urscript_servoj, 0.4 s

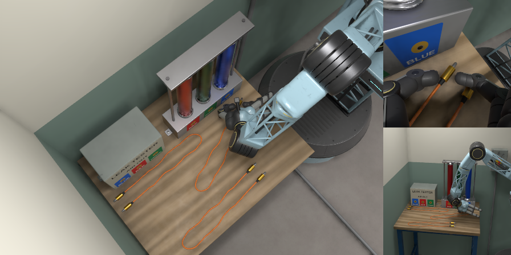R joints -7 52 -8 112 148 -57 58, 510 -144 11, -51 -54 -67, -81 57 16, 25, tips 0 -25 158, 30 124 158, 0 23 160, -30 124 158. Torso joints 472. Base. Camera 993 138 1448, -19 -22 -96, -76 65 0
servoj([-0.1247, 0.9110, -0.1428, 1.9496, 2.5895, -0.9912, 1.0169])
rq_move(213)
set_thumb([0.000, -0.025, 0.158])
set_index([0.030, 0.124, 0.158])
set_middle([0.000, 0.023, 0.160])
set_ring([-0.030, 0.124, 0.158])
set_torso([0.472])
set_base([0.000, 0.000, 0.0000])

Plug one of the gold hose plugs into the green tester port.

servoj([-0.1233, 0.9193, -0.1425, 1.9494, 2.5889, -0.9854, 1.0185])
rq_move(234)
set_thumb([0.000, -0.021, 0.157])
set_index([0.030, 0.125, 0.157])
set_middle([0.000, 0.015, 0.160])
set_ring([-0.030, 0.125, 0.157])
set_base([0.000, 0.000, 0.0002])
